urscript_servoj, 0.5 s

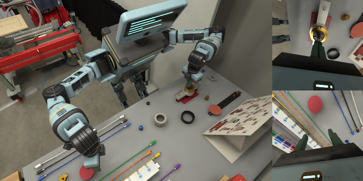R joints 148 62 -105 74 -80 103 -53, 537 -503 181, 0 0 -100, -90 44 0, 70. L joints 136 41 -91 118 104 -93 -14, 431 158 122, 0 0 -100, 100 -1 0, 2. Torso joints 357. Base. Camera 818 -472 884, -54 34 -77, 57 82 -4
servoj([2.5894, 1.0798, -1.8310, 1.2858, -1.4025, 1.7961, -0.9187]) # right
rq_move(93) # right
servoj([2.3720, 0.7243, -1.5882, 2.0617, 1.8226, -1.6170, -0.2438]) # left
rq_move(251) # left
set_torso([0.357])
set_base([0.000, 0.000, 0.0000])

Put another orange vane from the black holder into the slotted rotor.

servoj([2.3577, 0.7276, -1.5949, 2.0719, 1.8026, -1.6057, -0.2399]) # left
rq_move(255) # left
set_base([0.000, 0.000, 0.0003])
